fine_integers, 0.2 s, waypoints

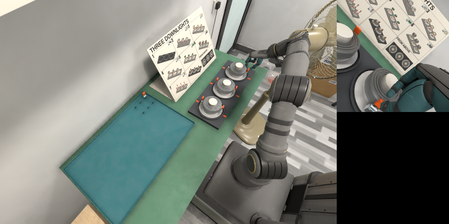R 291 -438 90, 8 1 -100, 100 0 8, 3, tips 12 29 104, 13 51 105, 6 38 52. Base. Camera 238 287 688, 34 -38 -86, -80 -60 -5
29091,-43774,9028,21867,21863,926,270,1226,2874,10424,1315,5056,10451,582,3752,5233,0,0,0

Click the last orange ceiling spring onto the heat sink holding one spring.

29798,-40692,10887,21870,21863,935,531,1328,2660,10423,1315,5156,10451,582,3652,5833,3,-17,0
